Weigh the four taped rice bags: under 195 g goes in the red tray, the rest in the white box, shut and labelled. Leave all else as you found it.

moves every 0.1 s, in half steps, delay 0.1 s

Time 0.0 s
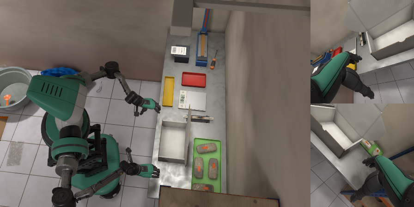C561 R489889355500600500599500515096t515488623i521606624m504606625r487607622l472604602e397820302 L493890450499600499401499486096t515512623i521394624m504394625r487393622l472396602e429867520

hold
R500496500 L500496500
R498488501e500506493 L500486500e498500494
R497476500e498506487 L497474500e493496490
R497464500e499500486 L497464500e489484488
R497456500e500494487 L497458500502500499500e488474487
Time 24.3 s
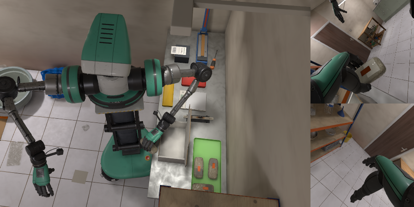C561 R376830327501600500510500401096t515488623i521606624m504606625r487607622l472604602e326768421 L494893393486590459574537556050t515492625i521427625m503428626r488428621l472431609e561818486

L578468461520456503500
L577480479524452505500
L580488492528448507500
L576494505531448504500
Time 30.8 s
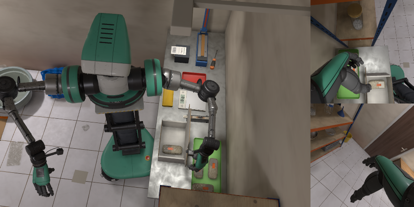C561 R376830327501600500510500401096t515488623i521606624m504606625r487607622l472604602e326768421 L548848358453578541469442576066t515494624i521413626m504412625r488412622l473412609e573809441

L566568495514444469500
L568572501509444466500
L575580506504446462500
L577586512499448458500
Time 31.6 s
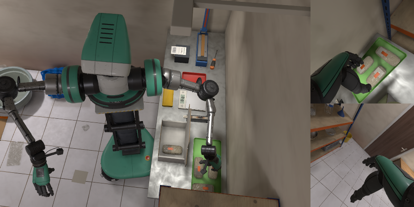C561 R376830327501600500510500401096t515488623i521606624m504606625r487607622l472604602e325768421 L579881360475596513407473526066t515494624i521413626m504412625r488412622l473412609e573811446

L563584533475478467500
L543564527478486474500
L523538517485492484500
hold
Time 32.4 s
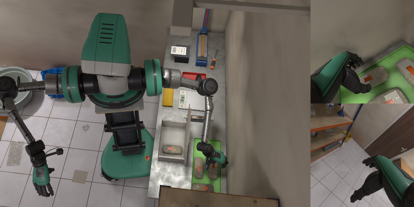C561 R376830327501600500510500401096t515488623i521606624m504606625r487607622l472604602e326768421 L592897366498600494401499513066t515494624i521413626m504412625r488412622l473412609e573812450

L495548504500502503500
L495570504
L501572502500500500500
L501566502
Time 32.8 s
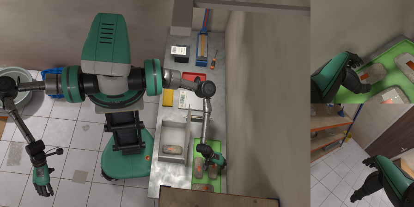C561 R376830327500600500510500401096t515488623i521606624m504606625r487607622l472604602e326768421 L591909367497600494401497514066t515494624i521413626m504412625r488412622l473412609e570820449

L501550502
L500528500
hold
hold
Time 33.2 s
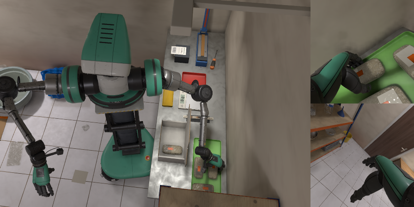C561 R376830327501600500510500401096t515488623i521606624m504606625r487607622l472604602e326768421 L591916367497600494401498514065t515494624i521413626m504414625r488412622l473412609e567825448

Lt500497500i500501500m500503501r500503500l499500500
Lt500495500i500503500m500505501r500505500l499502500
Lt500495500r500505500l500502500
Lt500495500i500503500m500505500r500505500l500500499
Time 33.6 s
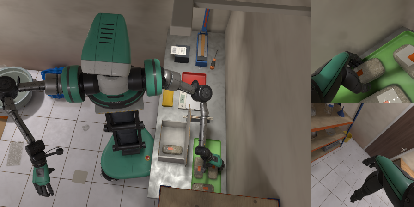C561 R376830327500600500510500401096t515488623i521606624m504606625r487607622l472604602e326768421 L591916367497600494401498514058t515490624i521416626m504418626r488417622l473417611e567825448

Lt500496500i500504500m500505500r500505500l499498498
Lt500501500m500501500r500505500
Li500504500r500501500l499493498
Li500505500r500499500
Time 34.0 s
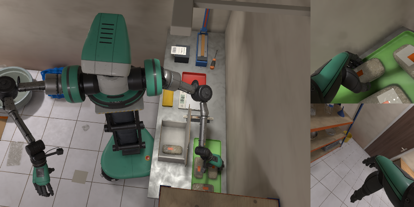C561 R376830327501600500510500401096t515488623i521606624m504606625r487607622l472604602e326768421 L591916367497600494401498514056t515490624i521419626m504420626r488421622l472413609e567825448

hold
Lt500494500i500501499m500502499r500501500l500501500
Lt500487499i500503499m500504499
Lt501483498i500506499m500505499r500502500l500501500
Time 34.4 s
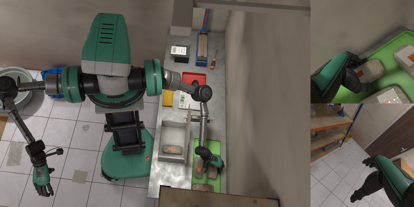C561 R376830327500600500510500401096t515488623i521606624m504606625r487607622l472604602e326768421 L591916367497600494401498514053t515488624i521420625m504420625r488420622l472411609e567825448

Lr500502500l500502501
Li500509499m500506499
Lt500486499r500503500l500501500
Li500509499l500499499
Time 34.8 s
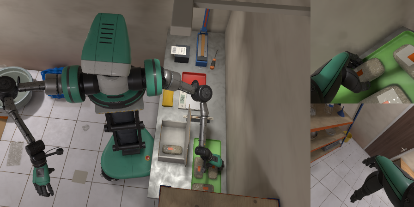C561 R376830327500600500510500401096t515488623i521606624m504606625r487607622l472604602e326768421 L591916367497600494401498514050t516487624i521421625m503421625r487422622l472413610e567825448

Ll500498499
Ll500501500
L500488500
L501470502
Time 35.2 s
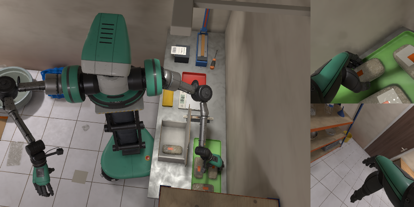C561 R376830327500600500510500401096t515488623i521606624m504606625r487607622l472604602e326768421 L591915367497600494401498514050t516487625i521421625m503422625r487422622l472413609e567825448

L501446502500504500500
L498426501503508500500e530438510
L495418504507520502500
L489426508511538504500
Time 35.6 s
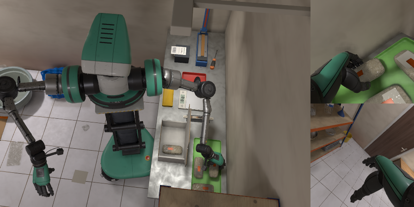C561 R376830327500600500510500401096t515488623i521606624m504606625r487607622l472604602e326768421 L591902368496600497403497523050t516487625i521421625m503422625r487422622l472413609e572814450

L485440514514552505500
L485454516515560506500
L488466524515562506500
L493476530515564506500
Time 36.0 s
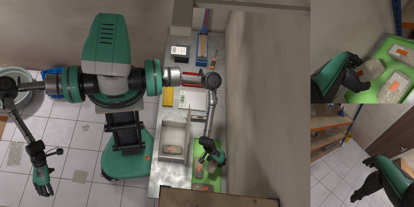C561 R376830327500600500510500401096t515488623i521606624m504606625r487607622l472604602e326768421 L588893372493599509420489559050t516487625i521421625m503422625r487422622l472413609e576795452

L499484538512564506500
L504490545509564506500
L505496554506562505500
L507502562504560505500
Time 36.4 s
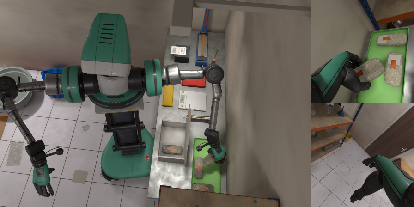C561 R376830327500600500510500401096t515488623i521606624m504606625r487607622l472604602e326768421 L588892380495598517449483584050t516487625i521421625m503422625r487422622l472413609e576777450

L509506571500556507500
L510512576497552510500
L507516585494550512500
L505520599491548514500
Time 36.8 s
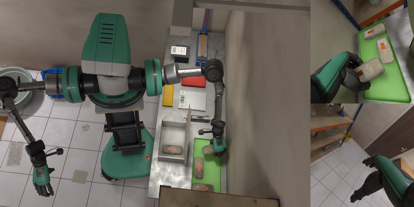C561 R376830327500600500510500401096t515488623i521606624m504606625r487607622l472604602e326768421 L590894395496598517484482597050t516487625i521421625m503422625r487422622l472413609e573767445

L503518616489546516500
L498518630488544514500
L494514635487540512500
L491510637486534508500
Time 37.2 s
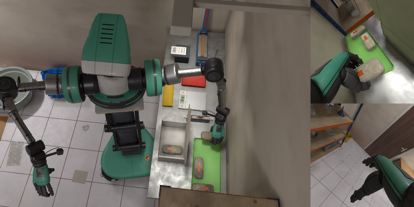C561 R376830327501600500510500401096t515488623i521606624m504606625r487607622l472604602e325768421 L589898419491599511516490598050t516487625i521422625m503422625r487422622l472413609e574770449

L488506637485528504500e506520518
L484504638486520501500e506524515
L483500636489514498500
L477500635490510497500
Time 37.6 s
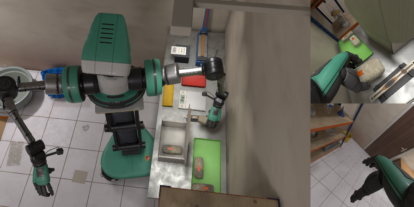C561 R376830327501600500510500401096t515488623i521606624m504606625r487607622l472604602e325768421 L586898450492600502531501595050t516487625i521422625m503422625r487422622l472413609e575774453

L473498633
L467500633498500497500
L464506628502498496500t499486498m501505499r500503499
L462516622505496496500
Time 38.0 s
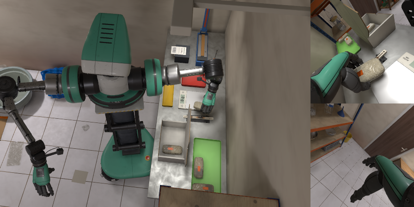C561 R376830327501600500510500401096t515488623i521606624m504606625r487607622l472604602e325768421 L580898473494600500532502595050t516487625i521422625m504422625r487422622l472413609e576781456

L465526599507496500500
L474538568507496500500
L485546536
L494550515
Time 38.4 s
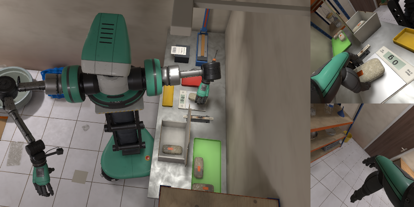C561 R376830327501600500510500401096t515488623i521606624m504606625r487607622l472604602e325768421 L574907489494600503530499595050t515487624i521422625m504422625r487423621l472413609e576792461

L498540504t500492500i500503500m500502500r500501500
L500522497t501500500i500500501m500501500r500501500
Lt500501500i500499500m500499500r500499500l500499500
Lt500502500i500499500m500498500r500498500l500498500
